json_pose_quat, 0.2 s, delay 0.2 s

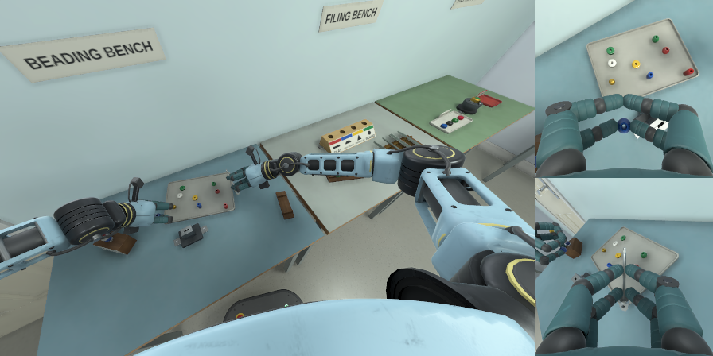R 515 22 113, 27 81 -52, 74 -52 -43, 1, tips 19 -8 131, 19 9 132, -19 9 131, -19 -9 131. L 453 253 111, 51 -18 -84, -33 -94 0, 0, tips 19 6 108, 19 -8 108, -19 -15 109, -19 15 109. Base. Camera 127 -15 616, 59 -13 -79, -21 -98 0
{"right": {"position": [0.515, 0.022, 0.113], "rotation": [0.380, -0.815, -0.308, -0.310], "gripper": 0.001, "thumb": [0.019, -0.008, 0.131], "index": [0.019, 0.009, 0.132], "middle": [-0.019, 0.009, 0.131], "ring": [-0.019, -0.009, 0.131]}, "left": {"position": [0.453, 0.253, 0.111], "rotation": [0.049, 0.945, -0.162, 0.280], "gripper": 0.000, "thumb": [0.019, 0.006, 0.108], "index": [0.019, -0.008, 0.108], "middle": [-0.019, -0.015, 0.109], "ring": [-0.019, 0.015, 0.109]}, "base": [0.000, 0.000, 0.000]}

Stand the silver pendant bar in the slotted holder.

{"right": {"position": [0.489, 0.097, 0.127], "rotation": [0.382, -0.709, -0.360, -0.472], "gripper": 0.000, "thumb": [0.019, -0.005, 0.130], "index": [0.019, 0.005, 0.131], "middle": [-0.019, 0.007, 0.130], "ring": [-0.019, -0.006, 0.130]}, "left": {"position": [0.417, 0.292, 0.148], "rotation": [0.084, 0.919, -0.265, 0.280], "thumb": [0.019, 0.005, 0.108], "index": [0.019, -0.006, 0.107], "middle": [-0.019, -0.012, 0.108], "ring": [-0.019, 0.011, 0.107]}}
